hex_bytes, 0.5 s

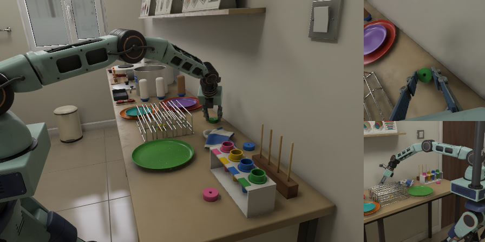R 124 438 1144, 13 83 54, 97 0 -24, 43. Base. Camera 466, -2 37 93, 100 5 0

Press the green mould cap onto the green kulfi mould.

801844693800800800C21800800800
